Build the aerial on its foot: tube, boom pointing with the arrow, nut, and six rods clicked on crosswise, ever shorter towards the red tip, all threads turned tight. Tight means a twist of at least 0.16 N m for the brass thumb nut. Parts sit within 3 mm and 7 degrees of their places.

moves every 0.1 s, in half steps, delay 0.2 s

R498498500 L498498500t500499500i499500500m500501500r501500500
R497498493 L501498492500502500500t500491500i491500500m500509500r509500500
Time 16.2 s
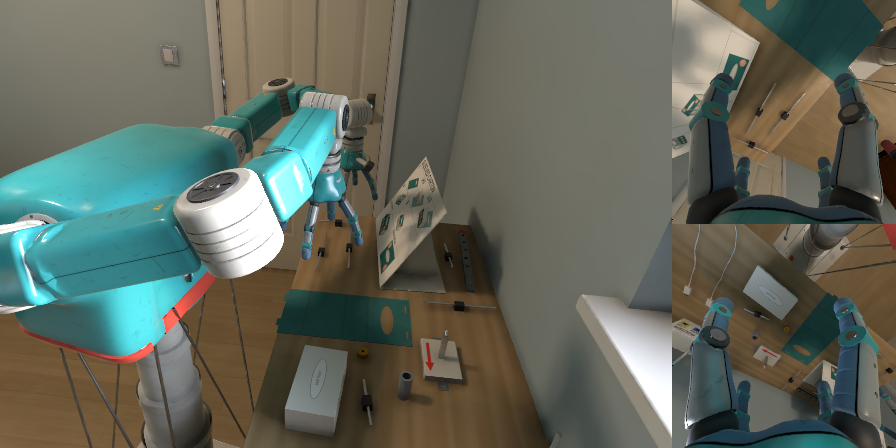C529 R498602418500600500529500596126t500427623i572500623m500572623r428500623e474561351 L515627517500600500472500404126t500573623i573500623m500427623r427500623e465578569

R492500485500502500500 L505500483500504500500t500488500i488500500m500512500r512500500
R487504469500504500500 L509502473500506500500t500489500i489500500m500511500r511500500
R483508457500504500500 L513504462500510500500t500492500i489500500m500511500r511500500
R480510450500504500500 L517508450500514500500t500494500i489500500m500511500r511500500
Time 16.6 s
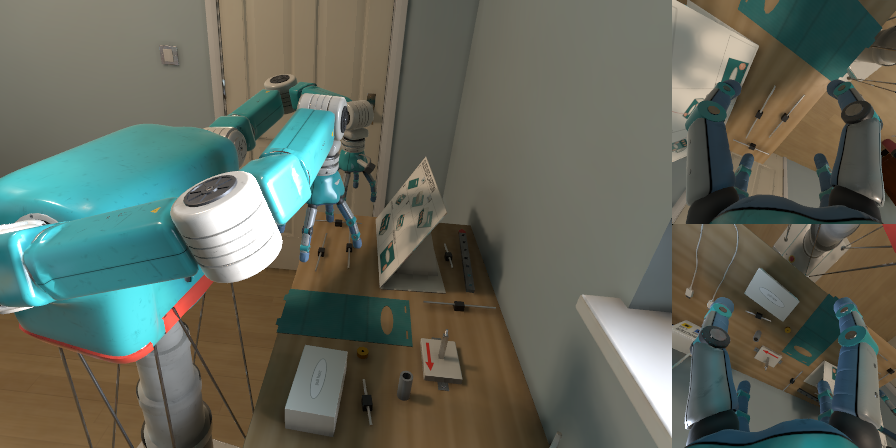C529 R497602416500600500530500595126t500427623i572500623m500572623r428500623e474561349 L516627515500600500470501405112t500563623i563500624m500437624r437500624e466576568

R473512431500506500500 L522512429500518500500t500495500i489500500m500511500r511500500
R467516409500510500500 L527512409500522500500t500495500i489500500m500511500r511500500e591560444
R464520401500510502500 L531512398500526498500t500494500i489500500m500511500r511500500e591524428
R462520398500510502500 L532514396500526498500t500492500i489500500m500511500r511500500e584512423
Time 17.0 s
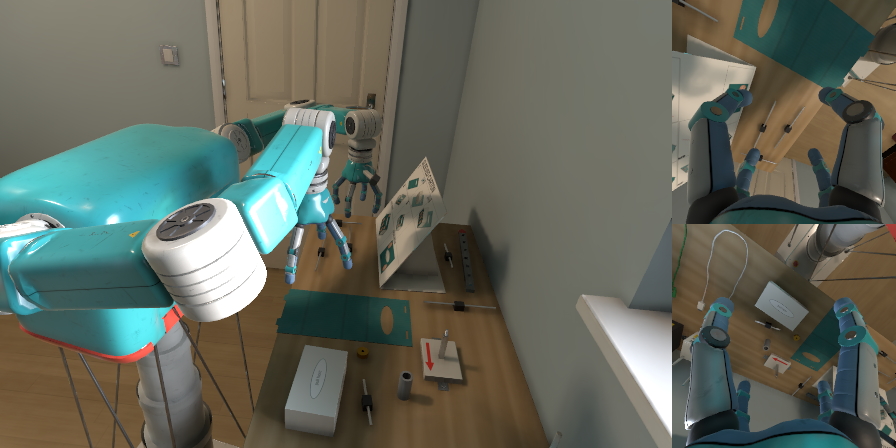C529 R492605402501600500534500594126t500427623i572500623m500572623r428500623e471563337 L521630501500600500459500409092t500555624i550500623m500450623r450500623e480590563

R462518400500510500500 L531516400498526500500t500491500i489500500m500511500r511500500e574508421
R461518404500510500500 L530514404498526500500t500491500i495500500m500505500r505500500e564510422
R464516413500508502500 L527512413498522500500t500491500i495500500m500505500r505500500e553502424
R470514424500508502500 L523510425500518500500t500498499i495500499m500505499r505500499e542496434
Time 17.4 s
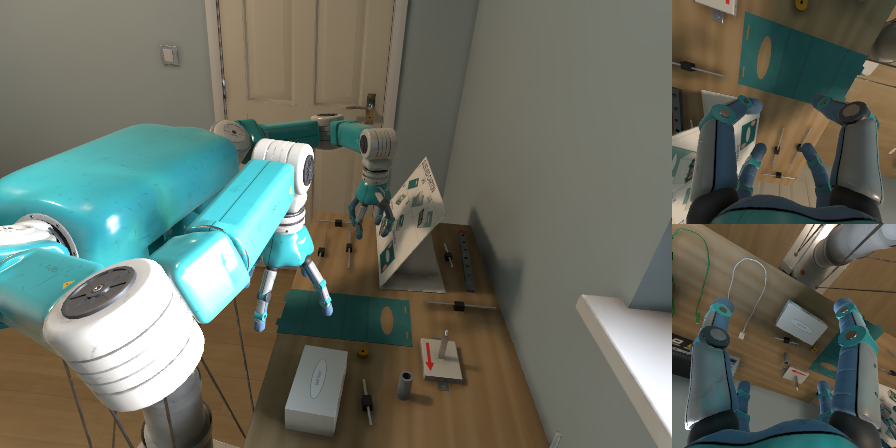C529 R485610379501600500541499591126t500427623i572500623m500572623r428500623e461567315 L529634479500600500442500419070t500545624i538500624m500462624r462500624e499595546

R476510439 L518508440500516498500t500487497i478500493m500522493r522500493
R480508452498504500500 L514506454498512498500t500496499i498500499m500502499r502500499
R487504467498504500500 L509504469498508500500t500486497i486500495m500514495r514500495
R493502481 L505502483t500501501i510500503m500490503r490500503
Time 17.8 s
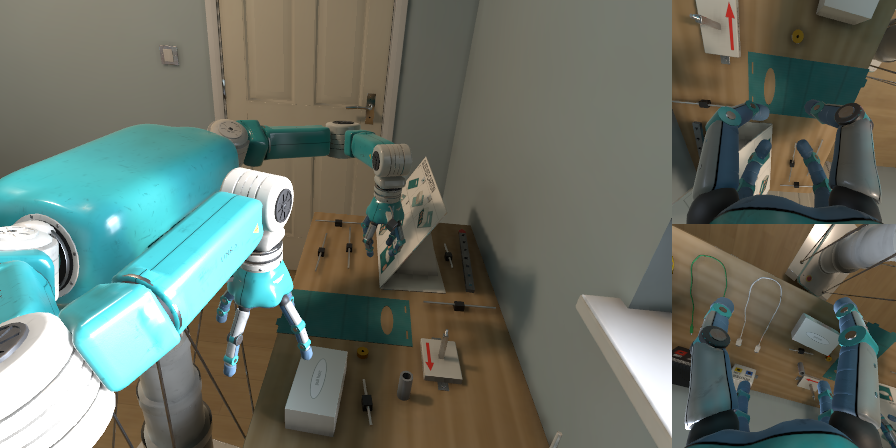C529 R479614363500600500546500589126t500427623i572500623m500572623r428500623e447570301 L534637463500600501431501428048t500535622i526500621m500474621r474500621e509595531

R495500491 L501500492500502500500
hold
hold
hold
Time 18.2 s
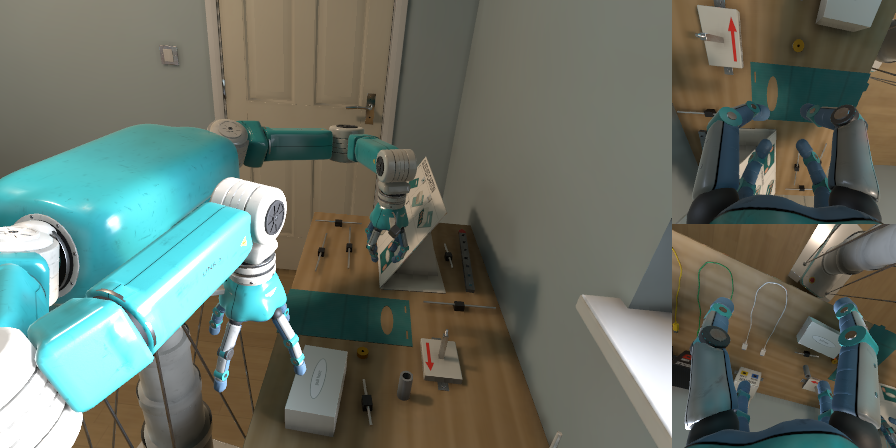C529 R478615359500600500547500588126t500427623i572500623m500572623r428500623e442571297 L536638460500600500429500430051t500533623i531500623m500469623r469500623e511596527

hold
hold
R498496502 L498494502
R498494502
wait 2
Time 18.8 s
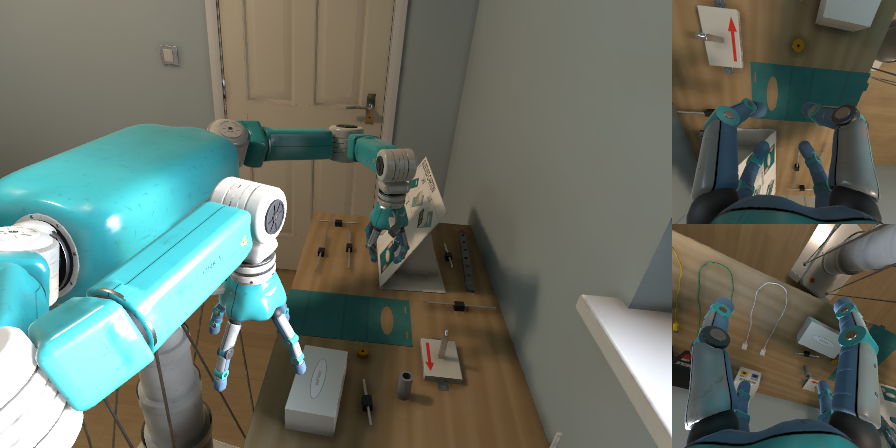C529 R478615359500600500547500588126t500427623i572500623m500572623r428500623e442571297 L535637460500600500429500430055t500534623i534500623m500466623r466500623e511596527

R498498502
hold
B500500499
B500500494
B501500487
B502500478
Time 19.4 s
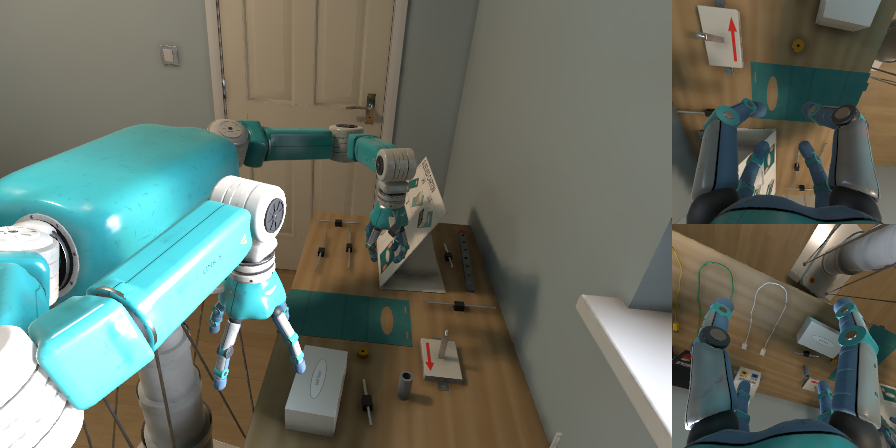C529 R477614360500600500547500588126t500427623i572500623m500572623r428500623e443571298 L535637460500600500429500430055t500534623i534500623m500466623r466500623e511596527

R496496499 L496496499 B502499470
B502498464
R498498500 B503497459
L500498498 B504495454
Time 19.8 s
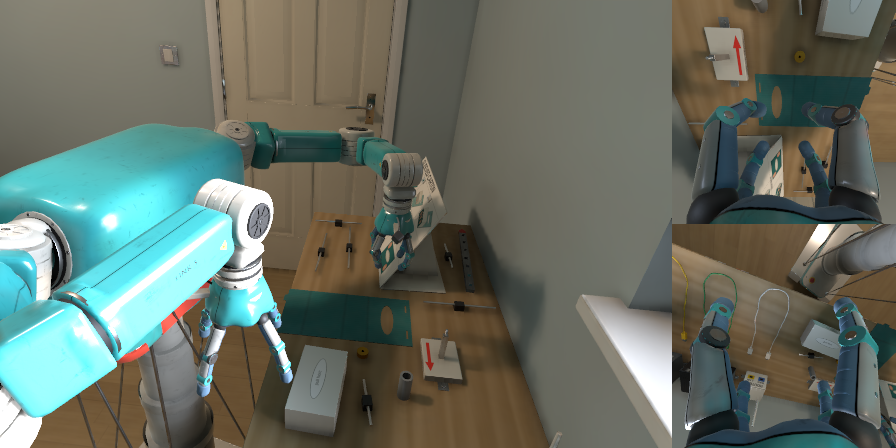C529 R473614356500600500553500585126t500427623i572500623m500572623r428500623e435571296 L538637451500600500424500435055t500534623i534500623m500466623r466500623e518596521

R500500498502502500500 B504494449
L500498498 B504492446
R498496500500500500500 B505490442
B506488438
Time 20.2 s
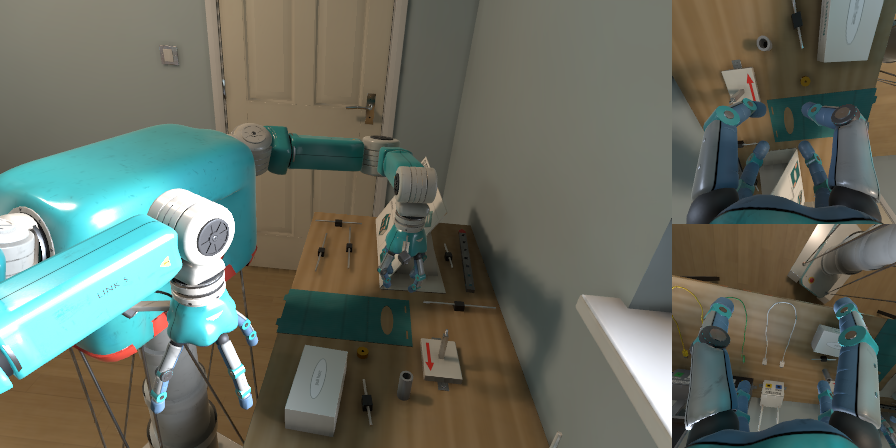C529 R463615348500600500567500575126t500427623i572500623m500572623r428500623e417571295 L542637432500600500415500448055t500534623i534500623m500466623r466500623e532596505

L500498498500502500500 B507486434
B508483431
B508481432
B509479434
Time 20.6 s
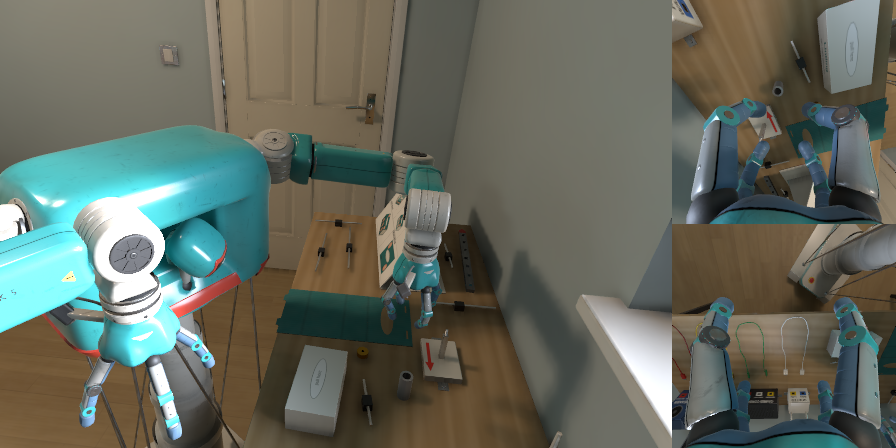C529 R446614339500600500581500559126t500427623i572500623m500572623r428500623e391571298 L542637404500600500405500468055t500534623i534500623m500466623r466500623e548596479

R500498502 B509476433
B509473437
B508471439
B508468440
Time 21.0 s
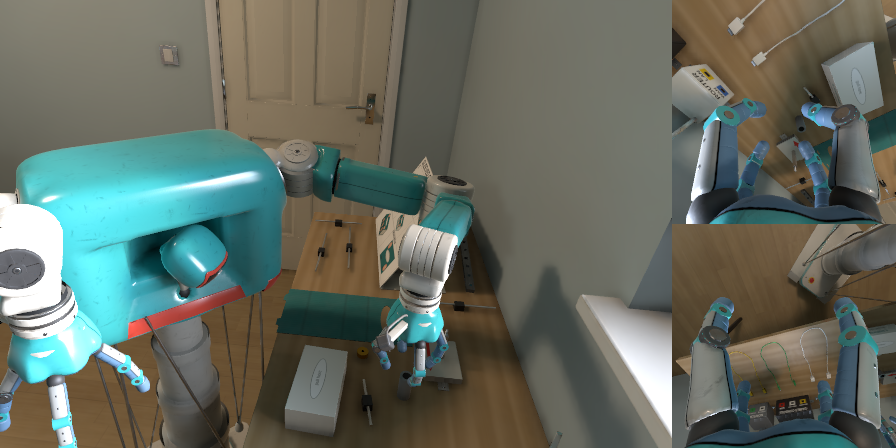C529 R426614334500600500593500536126t500427623i572500623m500572623r428500623e362571307 L535637372500600500400500493055t500534623i534500623m500466623r466500623e560596443

B508465443
B508463444
B506461445
B506458450
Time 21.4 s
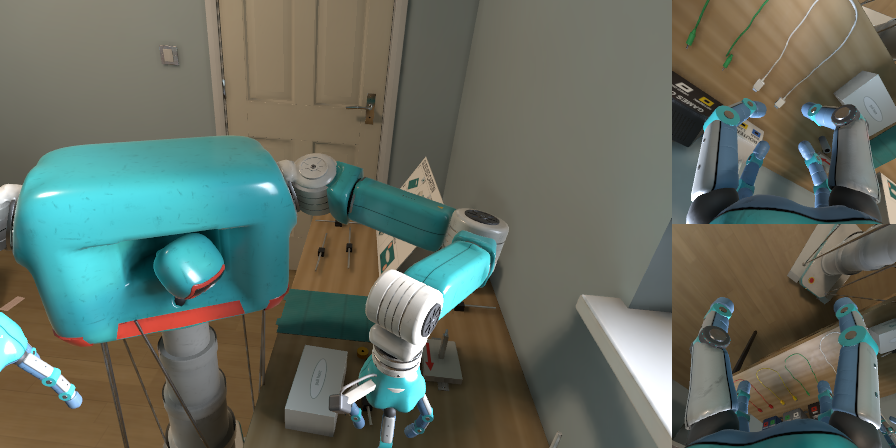C529 R407614332500600500599500512126t500427623i572500623m500572623r428500623e339571322 L522637343500600500402500518055t500534623i534500623m500466623r466500623e563596405

B505455455
R498498498 B504453458
B504451462
L500498502 B503448468
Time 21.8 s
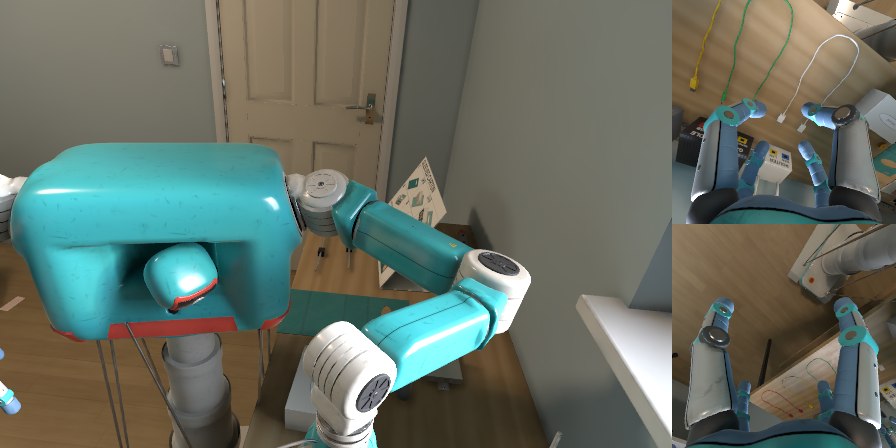C529 R390614334500600500600500491126t500427623i572500623m500572623r428500623e321571339 L505637320500600500408500538055t500534623i534500623m500466623r466500623e559596372

B502446474
B501445480
B500443487
R502498500 B499441493
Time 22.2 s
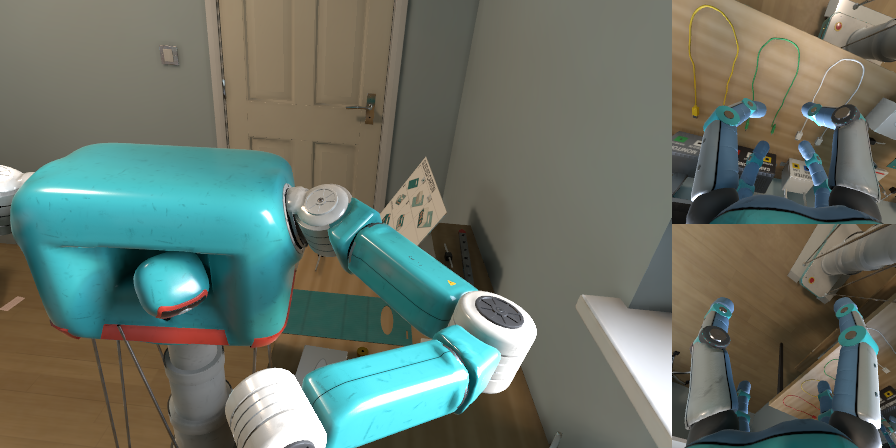C529 R379614337500600500597500475126t500427623i572500623m500572623r428500623e311571355 L490637305500600500415500552055t500534623i534500623m500466623r466500623e550596347

B498440500
B497439505
B496439501
hold
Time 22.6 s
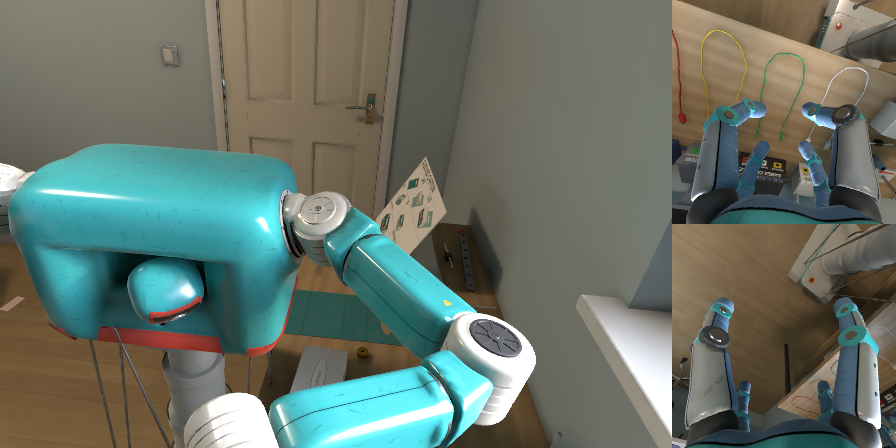C529 R376615337500600500596500471126t500427623i572500623m500572623r428500623e308571360 L486637301500600500417500556055t500534623i534500623m500466623r466500623e546596337

hold
hold
hold
L502498500500498500500
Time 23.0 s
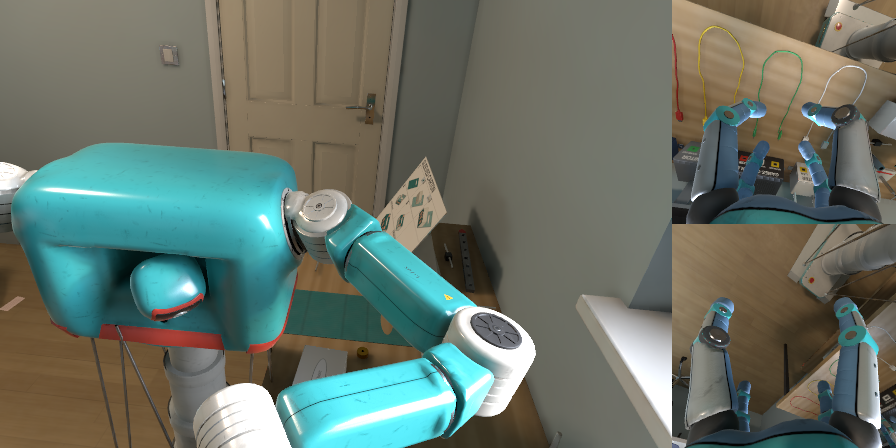C529 R375614339500600500595500470126t500427623i572500623m500572623r428500623e308571360 L484637301500600500418500557055t500534623i534500623m500466623r466500623e547596339

hold
hold
hold
hold
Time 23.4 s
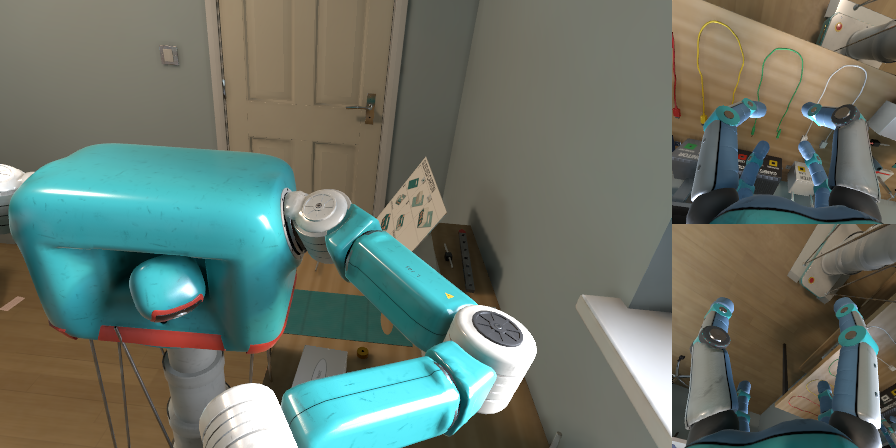C529 R377614337500600500596500473126t500427623i572500623m500572623r428500623e308571358 L488637303500600500416500553055t500534623i534500623m500466623r466500623e547596340

B500500501
B496499515
B489499512
B480500511
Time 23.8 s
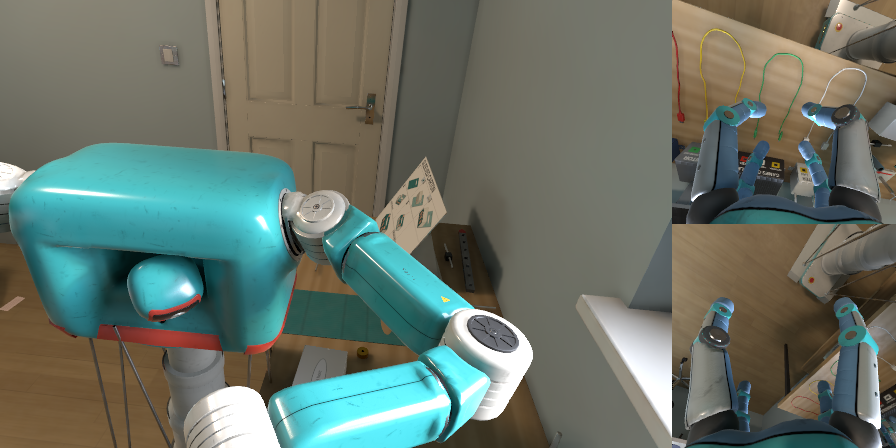C529 R375615338500600500596500471126t500427623i572500623m500572623r428500623e307571361 L485637301500600500417500556055t500534623i534500623m500466623r466500623e546596338

B471502500
B462502505
B455502511
B449502516
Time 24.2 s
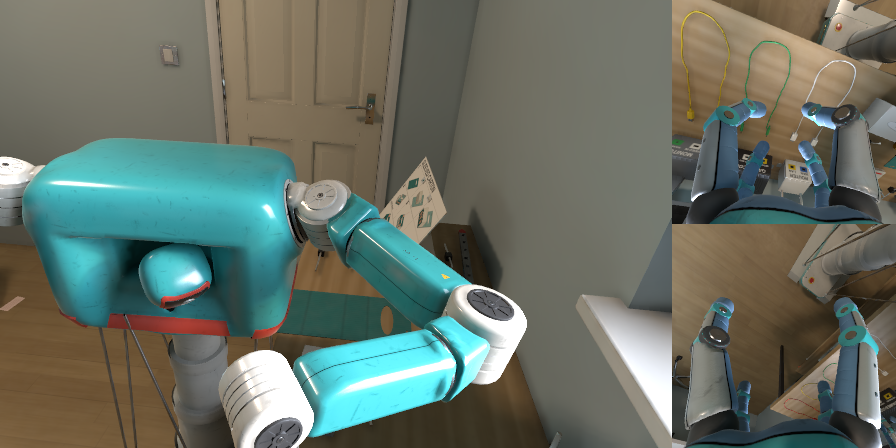C529 R378615347500600500597500474126t500427623i572500623m500572623r428500623e309571365 L489637314500600500415500553055t500534623i534500623m500466623r466500623e549596351

L501496504 B443501522
R501496504 L501496504 B438501525
B435502526
B433502529
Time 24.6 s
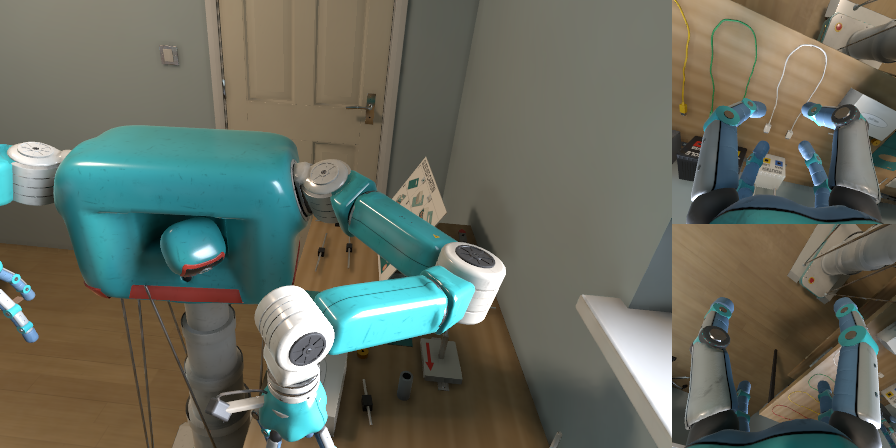C529 R382615368500600500598500478126t500427623i572500623m500572623r428500623e312571383 L494637340500600500413500549055t500534623i534500623m500466623r466500623e552596377

R500498502 B432502531
B433502533
B435501535
B438501537
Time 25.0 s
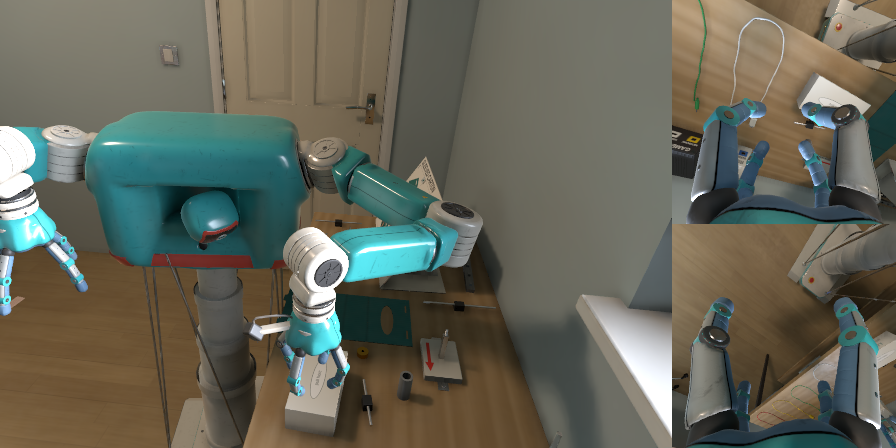C529 R385615396500600500599500483126t500427623i572500623m500572623r428500623e314571406 L498637373500600500411500545055t500534623i534500623m500466623r466500623e554596412

L502498500 B443501536
B449501536
L500498500 B456501535
B464501533
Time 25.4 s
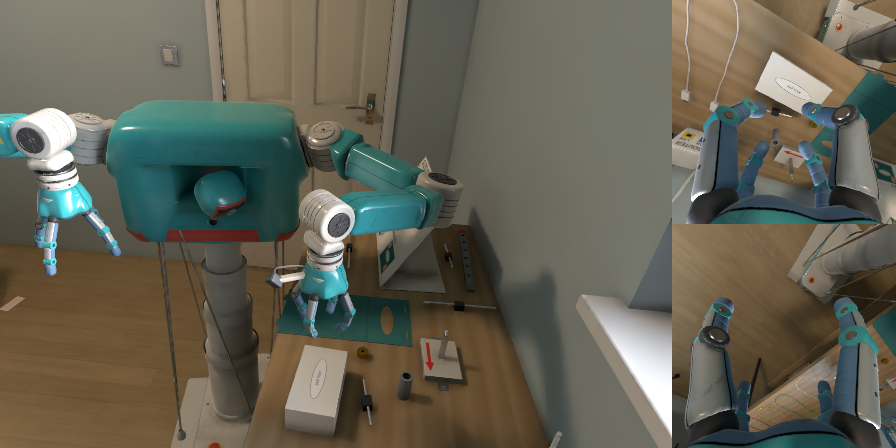C529 R387614420500600500599500488126t500427623i572500623m500572623r428500623e316571428 L501637403500600500409500541055t500534623i534500623m500466623r466500623e555596446

B471501530
B480502526
B490502522
hold
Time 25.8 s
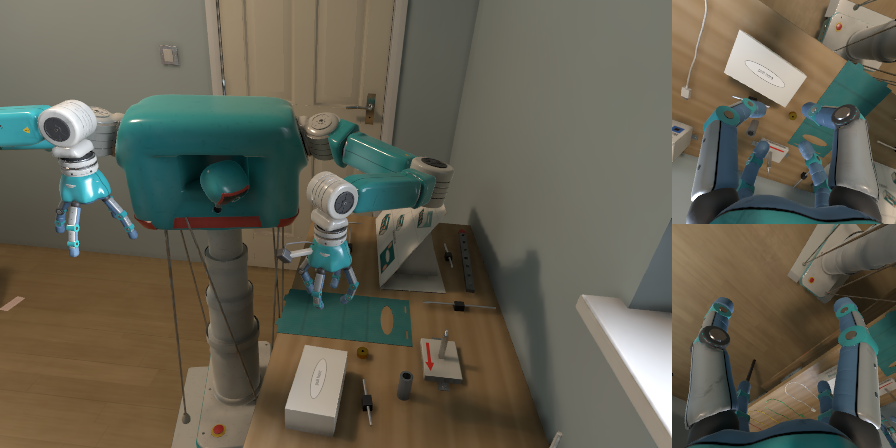C529 R388614433500600500600500492126t500427623i572500623m500572623r428500623e317571440 L503637420500600500407500537055t500534623i534500623m500466623r466500623e555596467

L499500496
R498498500
hold
hold
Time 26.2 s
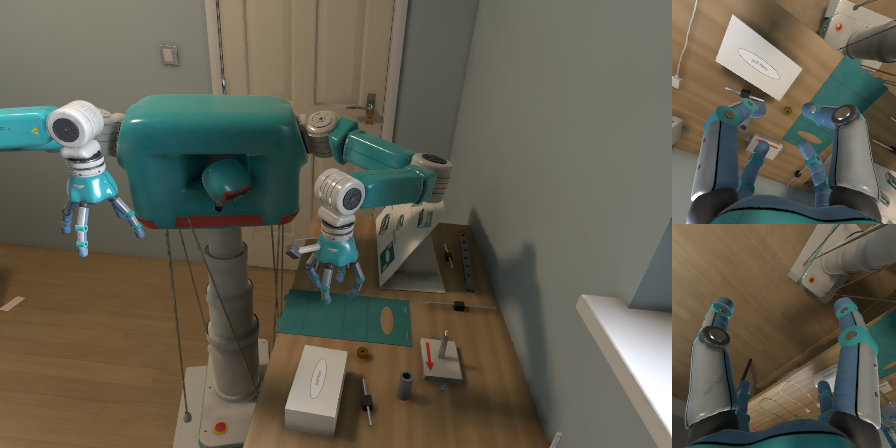C529 R391615433500600500600500495126t500427623i572500623m500572623r428500623e320571438 L506637424500600500406500534055t500534623i534500623m500466623r466500623e556596475

hold
hold
hold
hold
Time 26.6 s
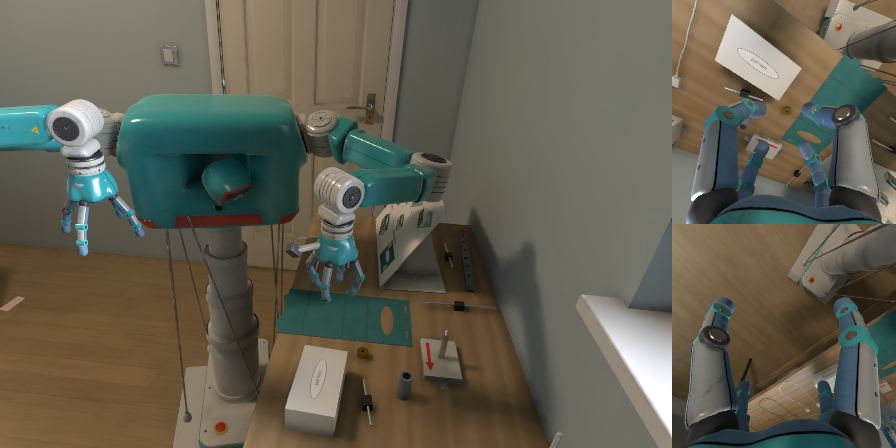C529 R391614433500600500600500495126t500427623i572500623m500572623r428500623e320571438 L506637424500600500406500534055t500534623i534500623m500466623r466500623e556596475

B500500500
B504500506
B513500520
B524501535
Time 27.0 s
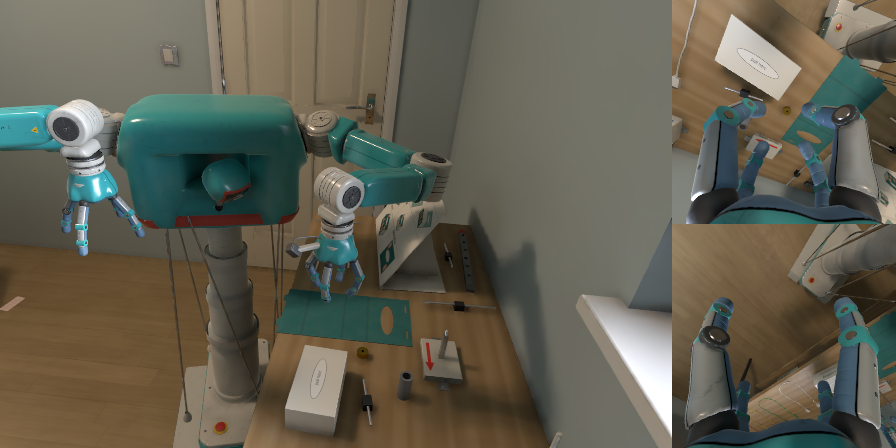C529 R391614433500600500600500495126t500427623i572500623m500572623r428500623e320571438 L506637425500600500406500534055t500534623i534500623m500466623r466500623e556596475

R505500495 L505502497 B532502545
B536502549
B535503545
B529505532
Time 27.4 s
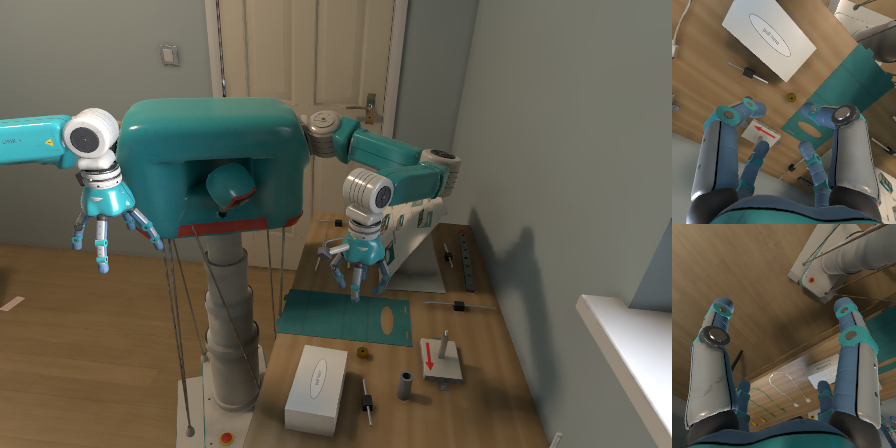C529 R407615418500600500600500509126t500427623i572500623m500572623r428500623e332571417 L522637426500600500402500520055t500534623i534500623m500466623r466500623e563596481

B520506513
R495496505 L495496503 B510508493
L493492505
hold
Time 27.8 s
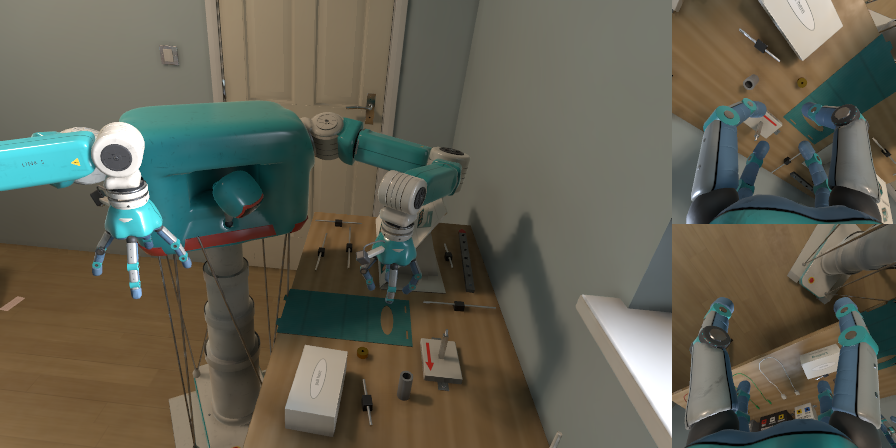C529 R421615404500600500598500521126t500427623i572500623m500572623r428500623e350571391 L534637426500600500400500508055t500534623i534500623m500466623r466500623e569596489

hold
hold
hold
hold
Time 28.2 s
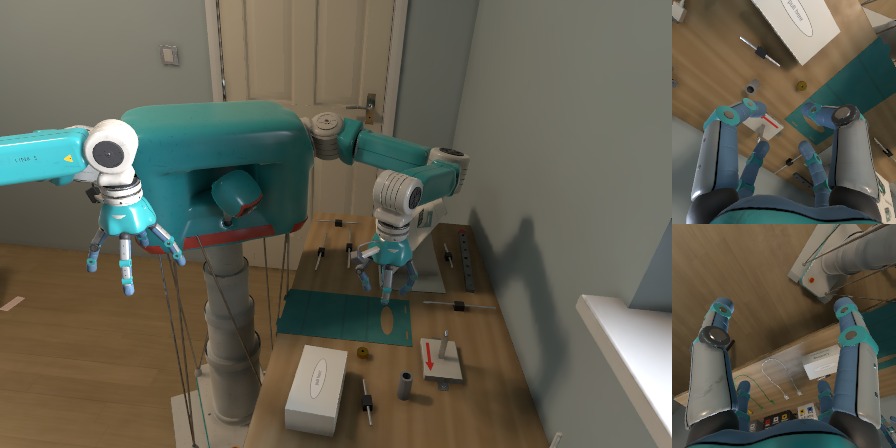C529 R418614406500600500598500519126t500427623i572500623m500572623r428500623e348571394 L532637425500600500401500510055t500534623i534500623m500466623r466500623e569596485

hold
hold
hold
L503508496 B500500500
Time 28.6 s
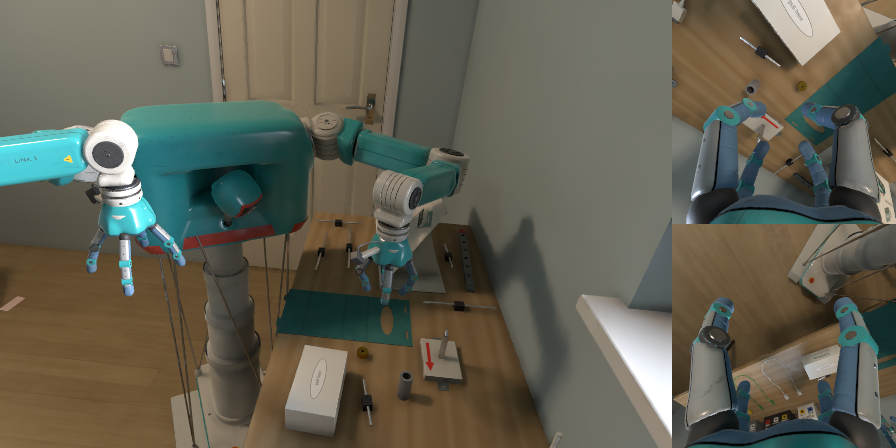C529 R418614406500600500598500519126t500427623i572500623m500572623r428500623e348571394 L532637425500600500401500510055t500534623i534500623m500466623r466500623e569596485

L510522491
L519542485
L527564472
L535582463
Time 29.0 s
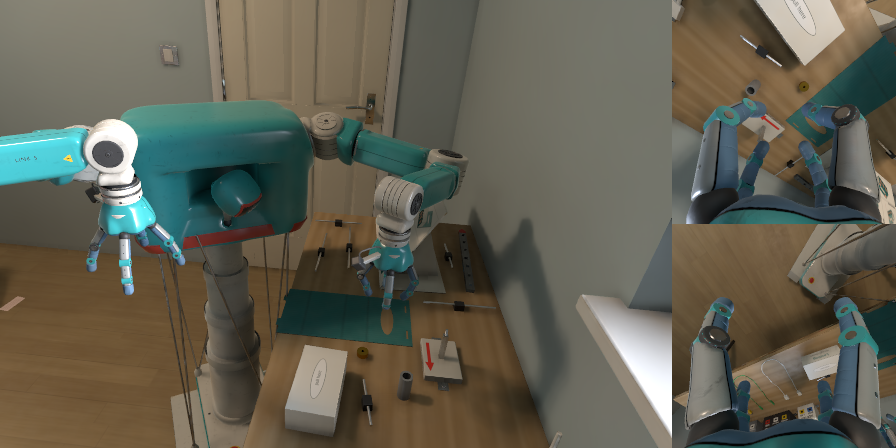C529 R418614407500600500598500519126t500427623i572500623m500572623r428500623e348571394 L534640424500600500401500510055t500534623i534500623m500466623r466500623e569597486

L535590463
L534588467
L530578468
L524562476
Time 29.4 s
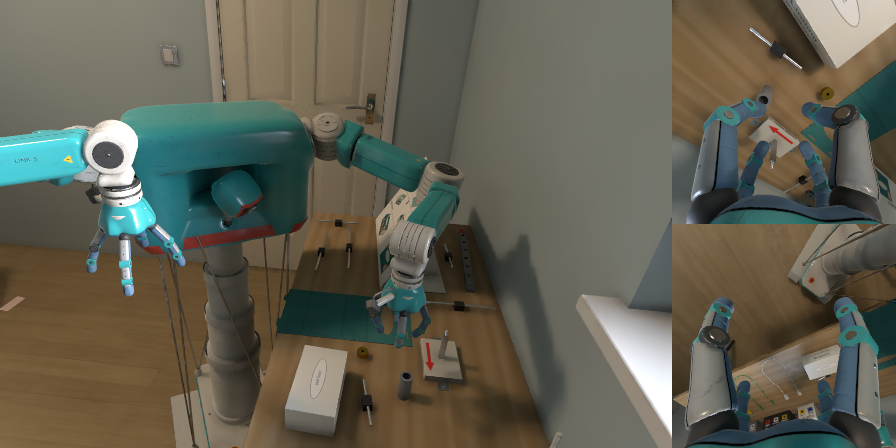C529 R418614406500600500598500519126t500427623i572500623m500572623r428500623e348571394 L541659415500600501401500510055t500534623i534500623m500466623r466500623e567605483

L517548485
L510532491
L505518495
L502506498
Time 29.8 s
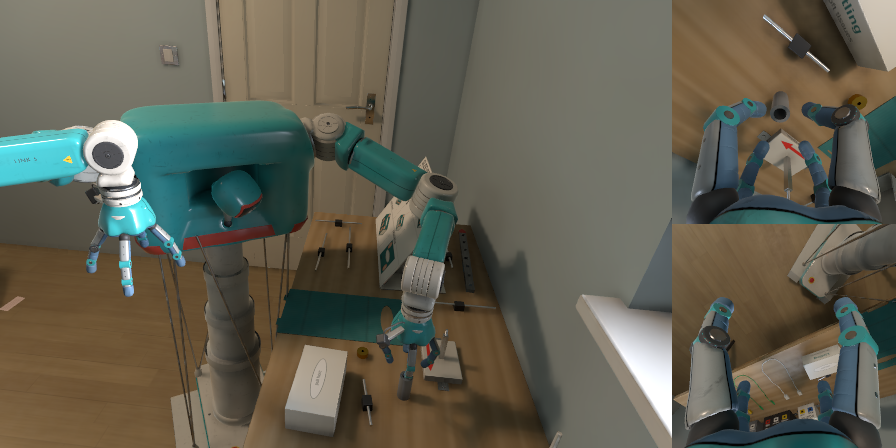C529 R418614406500600500598500519126t500427623i572500623m500572623r428500623e348571394 L547673410500600501401500510055t500534623i534500623m500466623r466500623e563611480

hold
hold
hold
hold
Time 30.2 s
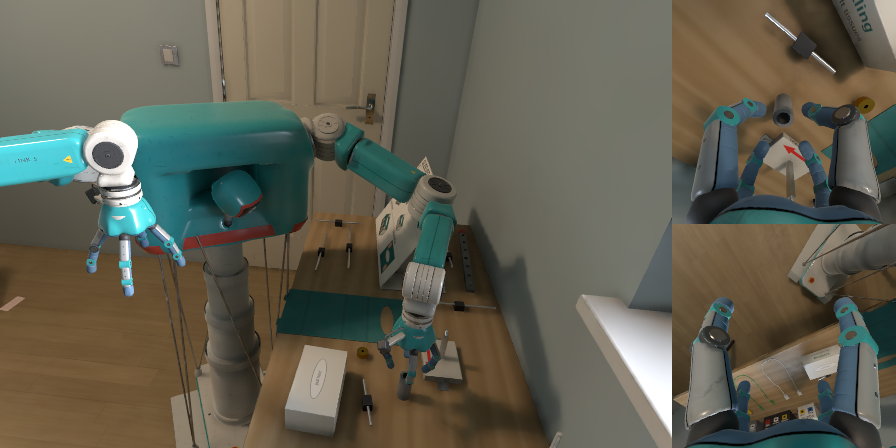C529 R418614406500600500598500519126t500427623i572500623m500572623r428500623e348571394 L547675410500600500401500510055t500534623i534500623m500466623r466500623e562613480

L500506502t500496500i495500500m500505500r505500500
L500514502
L500518502t500496500i495500500m500505500r505500500
L500518502t500496500i495500500m500505500r505500500
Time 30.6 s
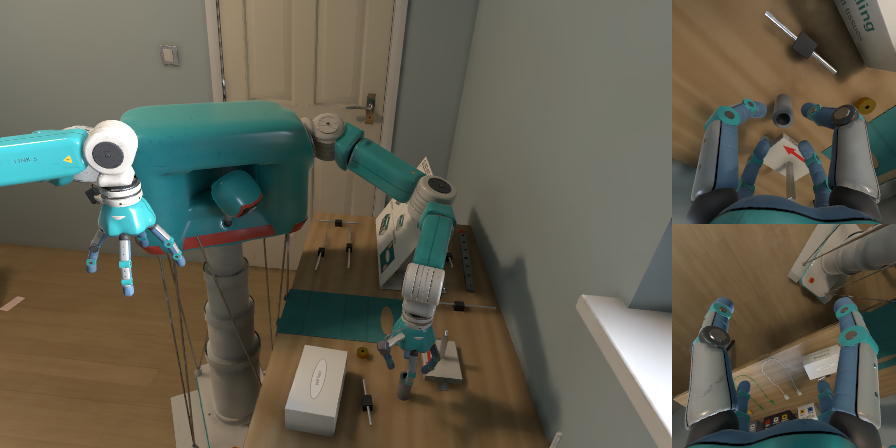C529 R418614406500600500598500519126t500427623i572500623m500572623r428500623e348571394 L547676410500600500401500510052t500532623i532500623m500468623r468500623e562613480

L500516502t500496500i495500500m500505500r505500500
L498514500t500496500i495500500m500505500r505500500
L498514500t500496501i495500500m500505500r505500500
L500514502t500496501i495500500m500505500r505500500
